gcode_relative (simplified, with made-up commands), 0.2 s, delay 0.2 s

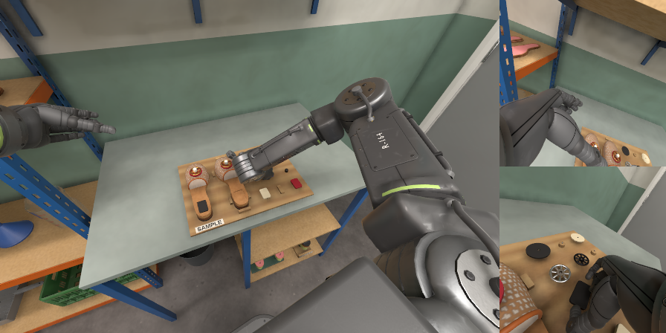R 527 -287 15, 31 6 -95, 19 -98 0, 31, tips 13 10 91, 13 69 92, 5 37 61, -8 33 53, -17 32 48. L 516 54 359, 19 -82 -55, -92 -34 18, 81, tips 13 10 103, 18 -89 104, 3 -89 105, -11 -90 102, -24 -88 86. Camera 125 -38 562, 60 -33 -73, -48 -88 0

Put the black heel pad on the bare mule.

T1 G91 G1 X0.0 Y0.0 Z0.0 A0.0 B0.0 C0.0 S29.6
T1 M100 (thumb) 0.1 2.2 0.1
T1 M100 (index) 0.0 -2.1 0.1
T1 M100 (little) -0.3 1.0 0.9
